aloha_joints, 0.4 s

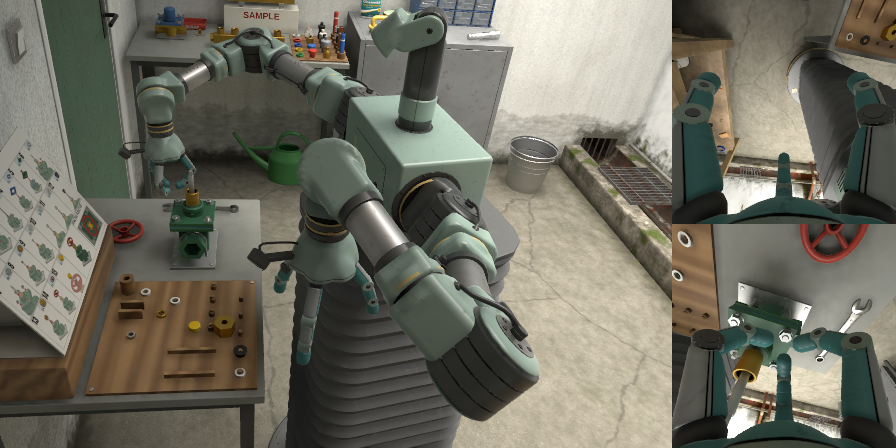R joints 106 67 -119 98 -106 90 -65, 443 -416 152, -6 10 -99, -41 -91 -6, 24, tips 0 -21 133, 13 12 131, -18 11 133. L joints 120 68 -81 137 -104 134 -36, 276 297 367, 0 0 -100, 50 -87 0, 142, tips 0 82 147, 71 -41 147, -71 -41 147. Torso joints 409. Base. Camera 487 890 967, -29 -77 -57, -95 29 9
[2.091, 1.189, -1.412, 2.386, -1.824, 2.340, -0.620, 1.00, 0.000, 0.082, 0.147, 0.071, -0.041, 0.147, -0.071, -0.041, 0.147, 1.845, 1.167, -2.073, 1.709, -1.843, 1.569, -1.140, 0.17, 0.000, -0.021, 0.133, 0.013, 0.012, 0.131, -0.018, 0.011, 0.133, 0.409, 0.000, 0.000, 0.000]

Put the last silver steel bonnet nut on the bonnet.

[2.089, 1.190, -1.411, 2.388, -1.823, 2.338, -0.617, 1.00, 0.000, 0.082, 0.147, 0.071, -0.041, 0.147, -0.071, -0.041, 0.147, 1.784, 0.930, -2.034, 1.666, -1.811, 1.493, -1.084, 0.19, 0.000, -0.021, 0.133, 0.017, 0.011, 0.133, -0.019, 0.011, 0.133, 0.410, 0.000, 0.000, 0.000]
